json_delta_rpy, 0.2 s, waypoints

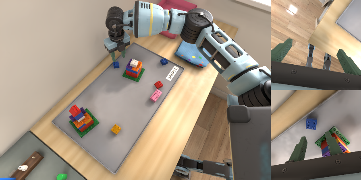R 601 -468 869, -1 0 -100, -67 -74 0, 45. L 415 133 1024, 0 0 -100, 0 -100 0, 110. Base. Camera 415 27 1431, 9 -50 -86, -97 -24 4

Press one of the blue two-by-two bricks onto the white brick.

{"right": {"position": {"x": 15.3, "y": -3.2, "z": -29.4}, "rotation": {"roll": -0.4, "pitch": -0.5, "yaw": -8.6}}, "left": {"position": {"x": 0.2, "y": 0.3, "z": 0.0}}, "base": {"forward": -0.1, "left": -0.1, "turn_left": 0.0}}
